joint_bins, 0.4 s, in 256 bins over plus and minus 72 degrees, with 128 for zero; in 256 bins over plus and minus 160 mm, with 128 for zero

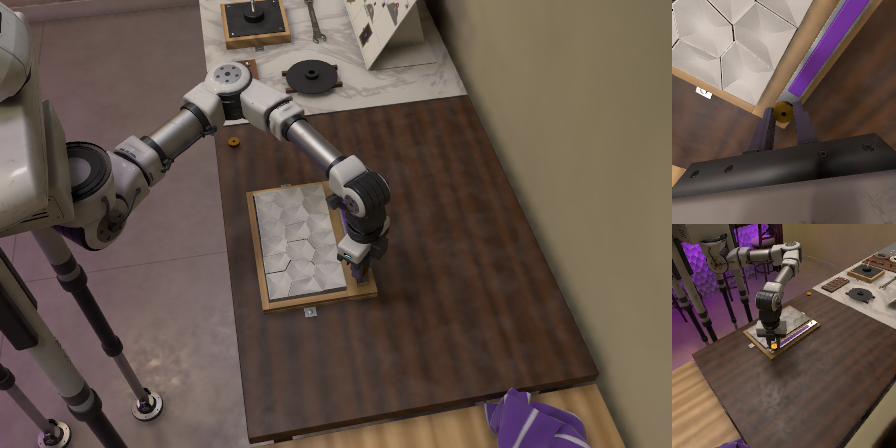R joints -40 94 91 108 86 88 164, 703 -119 54, 0 1 -100, 80 60 0, 25. Torso joints 634. Base. Camera 413 -822 1154, 20 59 -78, 95 -31 0

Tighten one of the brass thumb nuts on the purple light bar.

129 129 128 127 127 128 107 81 128 128 128 128
